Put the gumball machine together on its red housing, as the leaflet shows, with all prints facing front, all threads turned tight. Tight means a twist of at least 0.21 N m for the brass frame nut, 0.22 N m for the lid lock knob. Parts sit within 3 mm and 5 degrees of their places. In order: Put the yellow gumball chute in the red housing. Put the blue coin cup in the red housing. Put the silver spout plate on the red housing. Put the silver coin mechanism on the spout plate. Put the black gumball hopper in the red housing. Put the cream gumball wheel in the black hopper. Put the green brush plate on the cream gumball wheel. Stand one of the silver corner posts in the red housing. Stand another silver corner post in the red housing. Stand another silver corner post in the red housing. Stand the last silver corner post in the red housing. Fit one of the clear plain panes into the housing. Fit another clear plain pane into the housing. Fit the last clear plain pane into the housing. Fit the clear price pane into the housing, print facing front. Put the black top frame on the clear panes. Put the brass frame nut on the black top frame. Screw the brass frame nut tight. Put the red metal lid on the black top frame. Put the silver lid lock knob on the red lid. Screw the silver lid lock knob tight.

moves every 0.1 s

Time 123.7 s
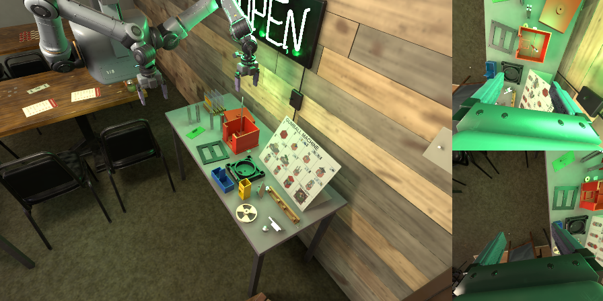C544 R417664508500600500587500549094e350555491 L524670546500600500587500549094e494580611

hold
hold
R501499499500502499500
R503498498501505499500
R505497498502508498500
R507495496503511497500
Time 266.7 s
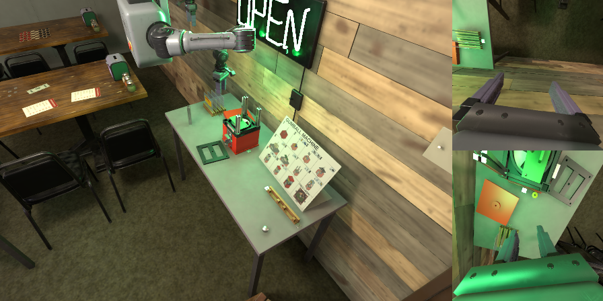C544 R491703592500600500447500415038e517604531 L437659746500600500459500591094e369568723

R448523512500476500500
R448523512500479500500
R448523513500483500500
R449524514500487500500e489524555
R450525514500489501500
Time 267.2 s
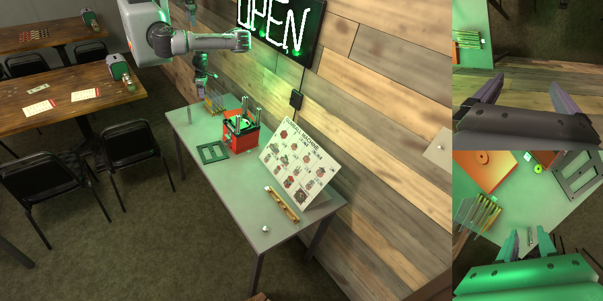C544 R460717600500600499483499401038e515617559 L437658746500600500459500591094e369568723

R451526514501491501500
R453527513501492500500
R458526512500493500500
R470522509500495500500
R483517505
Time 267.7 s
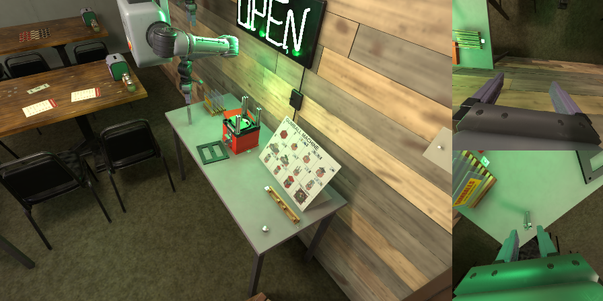C544 R439730607500600500496500400038e502633582 L436658746500600500459500591094e369568723

R493509502500499500500
hold
hold
hold
hold
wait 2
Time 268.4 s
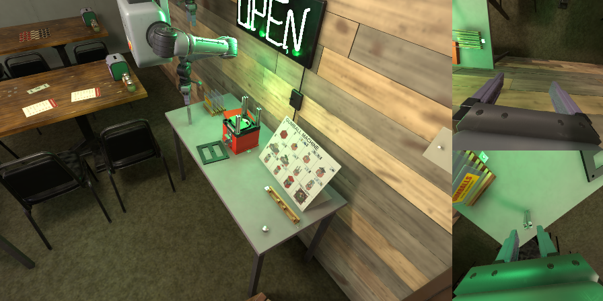C544 R437732607500600500497500400038e501635583 L437659746500600500459500591094e369568723

R500508500500498500500 Le499504498
R500518499500496500500
R499524499500496500500
R500526500
R500524500
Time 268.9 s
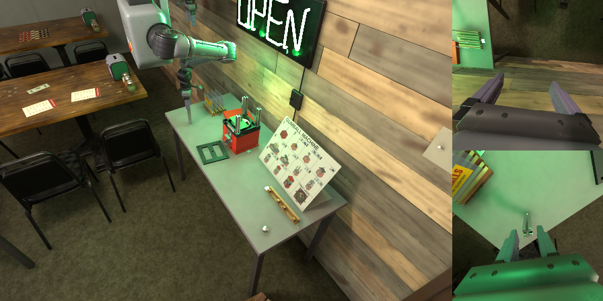C544 R437742607500600500502500400038e499641582 L437658746500600500459500591094e369569723

R501518499
R501510500
hold
hold
R500499500500500500462
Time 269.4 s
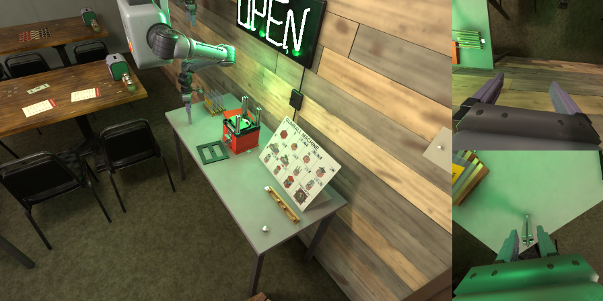C544 R437747607500600500502500400038e498644581 L437659746500600500459500591094e369569723

hold
R500500500
hold
hold
hold
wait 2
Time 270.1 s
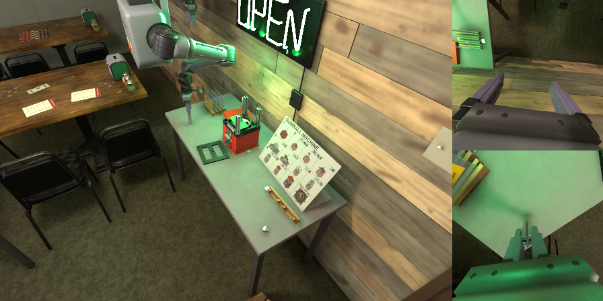C544 R437747607500600500502500400019e498644581 L437659746500600500459500591094e369569723

R500491499
R502481498500499500500
R510474492500497500500
R518470484500495500500
R527467477500492500500e525466475
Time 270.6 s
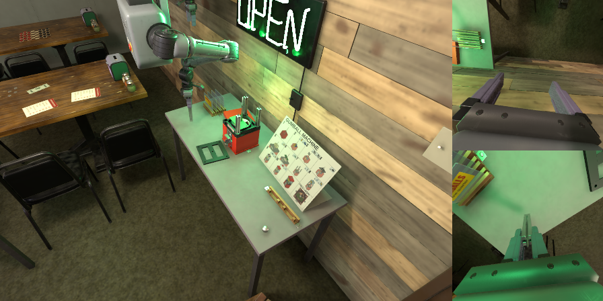C544 R441736603500600500506500400019e504637578 L437658746500600500459500591094e369569723

R533466473500489500500e527461466
R536469474500484500500e524461460
R535474477500481500500
R537476478500483500500
R540477477499486500500
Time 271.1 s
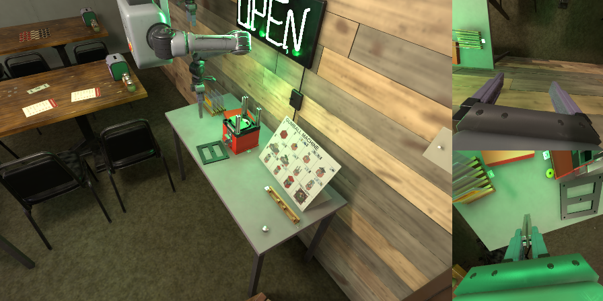C544 R458721591500600501532501405019e516616554 L437659746500600500459500591094e369569723

R543476476499490500500
R544475475500494500500
R544474473500496500500
R544476473500496500500
R542479475500496499500e484492441
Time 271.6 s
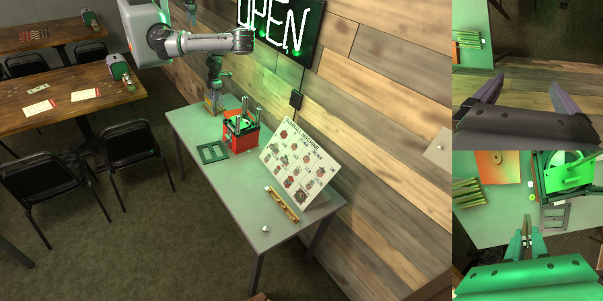C544 R485706575500600501546501411019e514601518 L437659746500600500459500591094e369569723

R538483477500497499500
R528491483
R518500490499499500500
R509509496
R502514499500500500500
